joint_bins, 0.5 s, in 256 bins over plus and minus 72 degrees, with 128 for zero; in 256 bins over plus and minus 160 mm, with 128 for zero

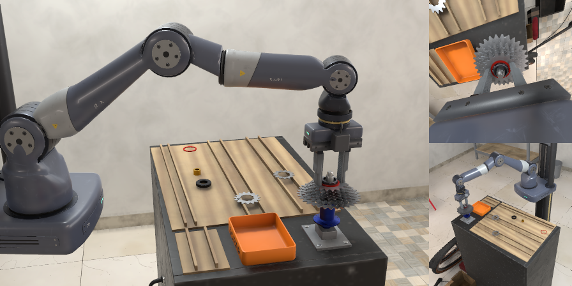R joints 3 65 29 0 87 72, 709 -36 147, -1 0 -100, 97 26 -1, 41. Torso joints 583. Base. Camera 508 -1065 624, -4 93 -36, 100 4 -1

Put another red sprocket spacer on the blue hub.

128 128 128 128 128 128 131 128 128 128 128
